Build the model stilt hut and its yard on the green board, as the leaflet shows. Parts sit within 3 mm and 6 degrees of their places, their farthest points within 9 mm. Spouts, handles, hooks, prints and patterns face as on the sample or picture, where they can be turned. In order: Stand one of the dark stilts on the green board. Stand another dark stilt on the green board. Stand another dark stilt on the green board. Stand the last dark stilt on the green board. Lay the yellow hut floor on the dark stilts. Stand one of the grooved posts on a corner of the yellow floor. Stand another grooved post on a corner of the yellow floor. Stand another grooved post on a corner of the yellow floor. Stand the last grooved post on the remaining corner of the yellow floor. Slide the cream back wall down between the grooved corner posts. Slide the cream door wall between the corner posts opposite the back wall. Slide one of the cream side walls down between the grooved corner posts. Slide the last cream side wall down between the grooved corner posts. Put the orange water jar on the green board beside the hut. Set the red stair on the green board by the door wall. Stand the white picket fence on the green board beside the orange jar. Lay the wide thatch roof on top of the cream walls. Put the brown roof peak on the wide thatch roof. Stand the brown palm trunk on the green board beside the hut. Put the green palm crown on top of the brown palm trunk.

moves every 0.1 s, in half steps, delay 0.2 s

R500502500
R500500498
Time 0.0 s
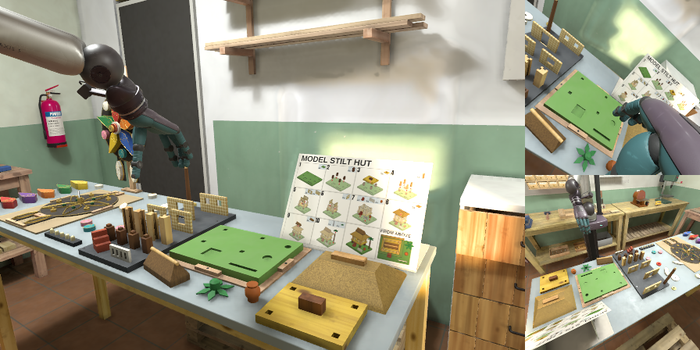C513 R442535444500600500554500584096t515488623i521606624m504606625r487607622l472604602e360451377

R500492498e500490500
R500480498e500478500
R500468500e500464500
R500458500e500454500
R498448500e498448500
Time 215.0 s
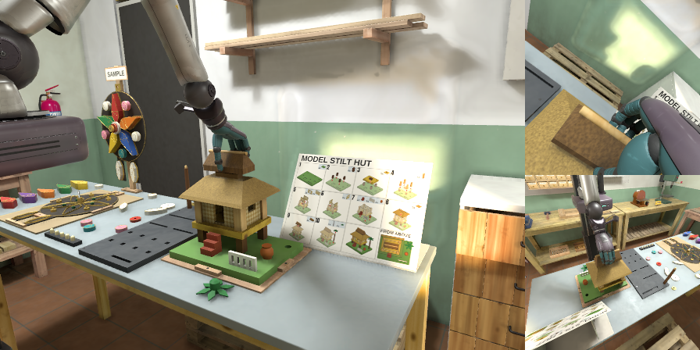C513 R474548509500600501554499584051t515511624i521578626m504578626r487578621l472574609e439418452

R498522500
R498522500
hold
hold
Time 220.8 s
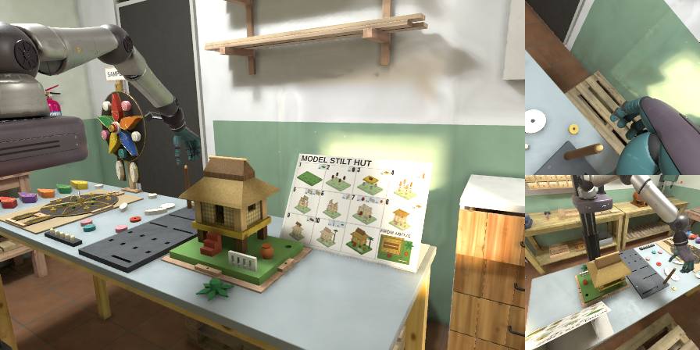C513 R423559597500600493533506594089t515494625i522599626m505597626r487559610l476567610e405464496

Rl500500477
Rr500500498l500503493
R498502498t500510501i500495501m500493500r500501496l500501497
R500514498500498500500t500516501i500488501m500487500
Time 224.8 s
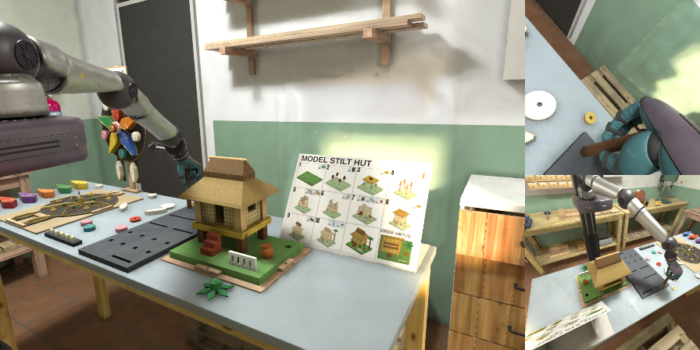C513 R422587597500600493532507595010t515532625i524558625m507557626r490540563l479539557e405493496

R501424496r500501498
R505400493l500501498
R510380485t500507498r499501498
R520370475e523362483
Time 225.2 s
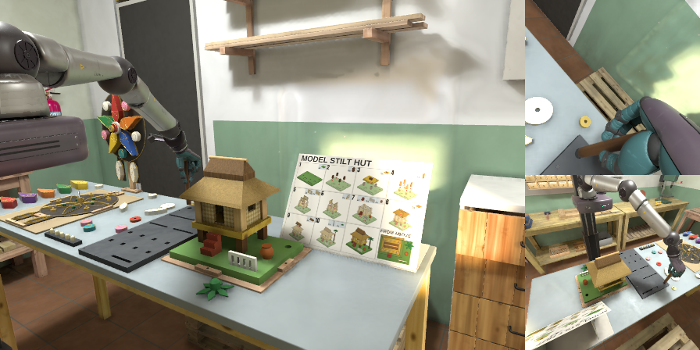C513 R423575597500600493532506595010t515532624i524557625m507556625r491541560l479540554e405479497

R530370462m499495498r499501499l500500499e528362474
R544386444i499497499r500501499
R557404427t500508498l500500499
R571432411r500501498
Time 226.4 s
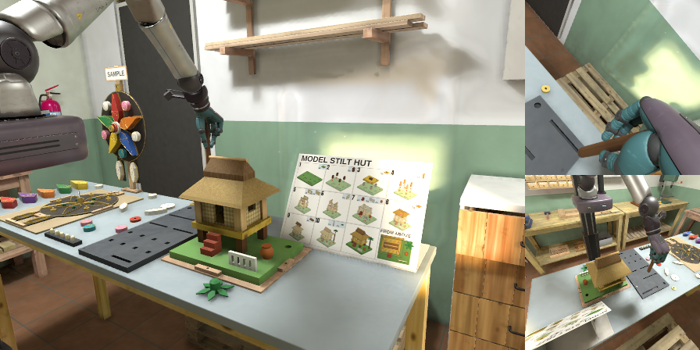C513 R453540561500600493532506595010t515532624i524557625m506556625r490543557l478542552e426430475

R588474393
R588474393
R588474393
R588474393
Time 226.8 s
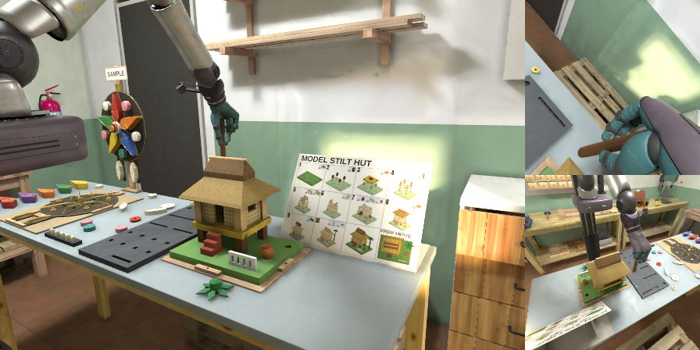C513 R468536544500600493532506595010t515532624i524557625m506556625r490543557l478542552e438424461

R588474393
R588474393
R588474393498500500500
R586474393
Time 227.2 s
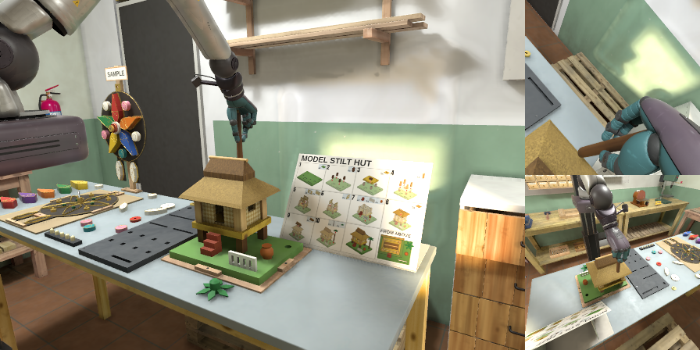C513 R483531526500600493532506595010t515532624i524557625m506556625r490543557l478542552e448421444

R586478393
R586494395
R581516400
R566556418
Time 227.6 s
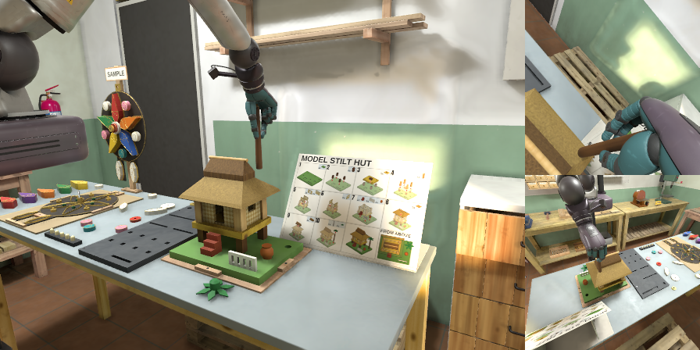C513 R498527509501600492532507594010t515532624i524557625m506556625r490543557l478542552e455421427

R551592437
R534622458t499508498m500494498
R525634469
R515638480
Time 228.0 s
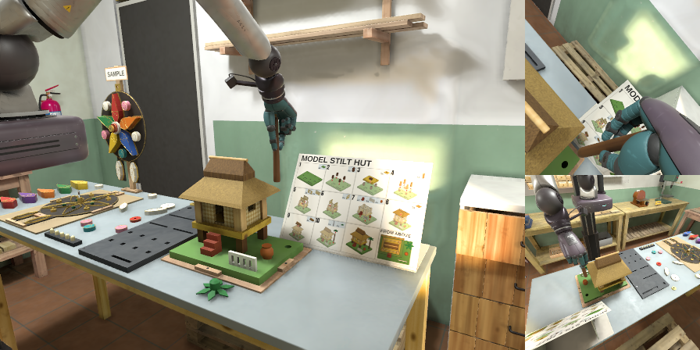C513 R510539495500600492532507594010t515532624i524557625m506556626r490543557l478542552e464431415

R510638485
R505638491
R503634492
R499616496
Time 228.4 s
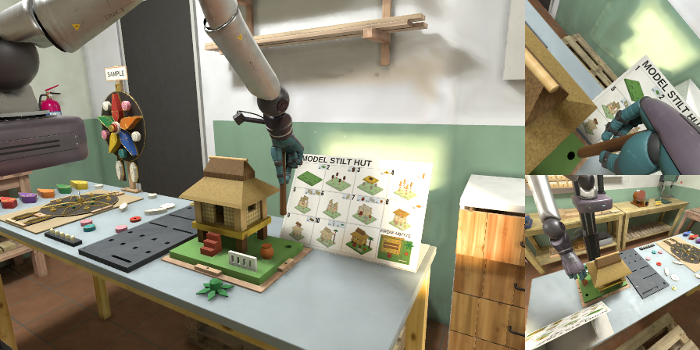C513 R513562492500600492532507595010t515532624i524557625m506556626r490543557l478542552e472447416

R498590498
R498552500i500498500m499494497
R498526498
hold
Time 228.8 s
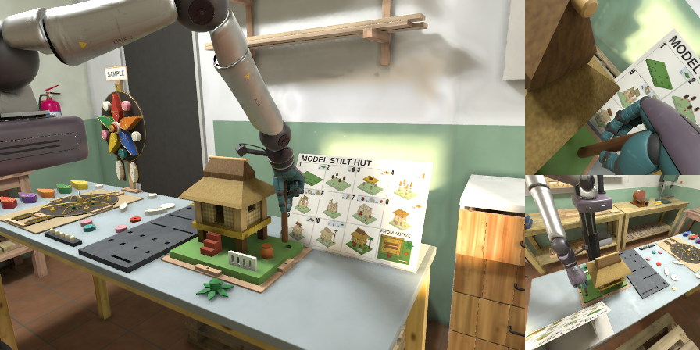C513 R513578491500600492532507595010t515532624i524557625m506556626r490543557l478542552e476459417

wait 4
R498500500
hold
hold
R503502505502500498500
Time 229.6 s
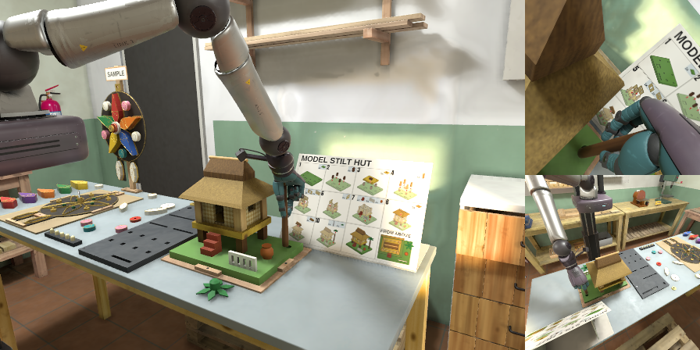C513 R513580491500600492532507594009t515532624i524557626m506555625r490543557l478542552e476461418

R509504507505500497500
hold
R506504503
R500506500
R498510500
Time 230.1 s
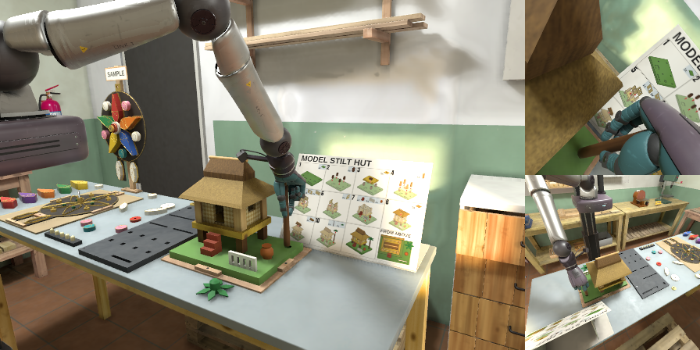C513 R514580492501600494532505595009t515532624i524557626m506555625r490543557l478542552e476462417

R498512500
R498512500
R498510500
hold
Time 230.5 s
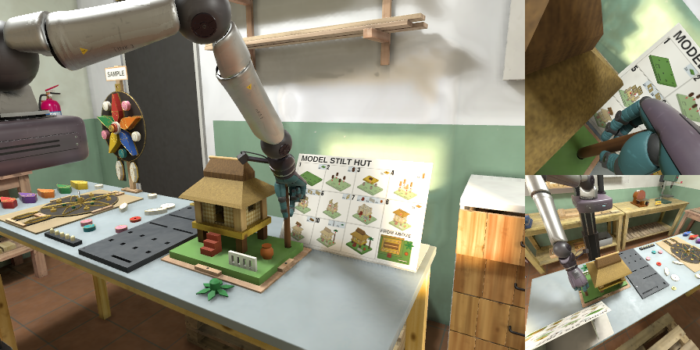C513 R514581493502600494532505595009t515532624i524557626m506555625r490543557l478542552e477464417

hold
hold
R498512498
R498518498
R498524498
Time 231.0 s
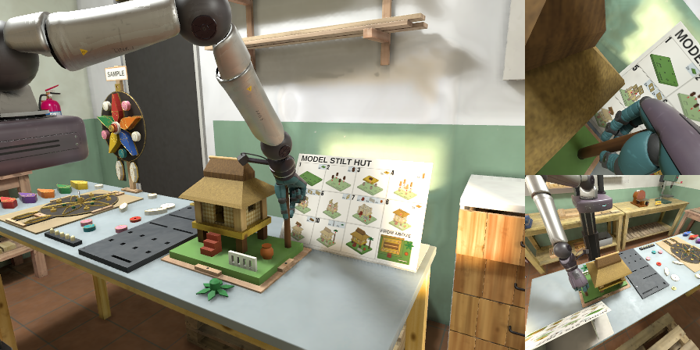C513 R514582493502600494532505595009t515532624i524557626m506555625r490543557l478542552e477464417

R496526499
R496530499
R496530499
R496530499
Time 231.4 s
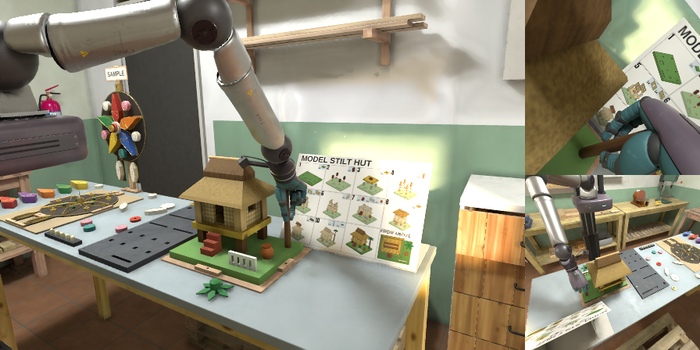C513 R514584493502600494532505595009t514532625i524557625m506554625r490543557l478542552e477466417

R496530499
Rm500498499
Rt502510498i499498499
hold
